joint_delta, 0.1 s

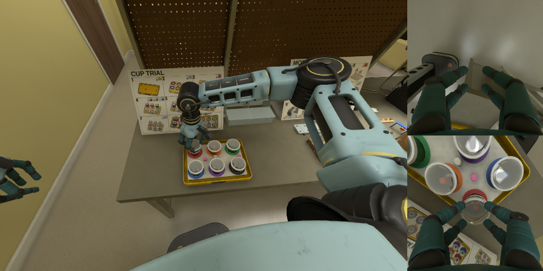R joints 98 31 -106 103 -86 77 130, 448 -86 100, 0 0 -100, -50 87 0, 31, tips 19 -24 131, 19 24 131, -19 24 131, -19 -24 131. L joints 74 86 -70 109 -90 94 32, 409 421 161, 0 0 -100, 98 17 0, 24, tips 19 20 131, 19 -20 131, -19 -20 131, -19 20 131. Torso joints 676. Base. Head -18 52. Camera 125 -22 569, 58 -19 -79, -31 -95 0

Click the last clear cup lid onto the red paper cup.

R487497492496487487502485t500508498i500487496m500486496r500514496 Lm500500500r500500500
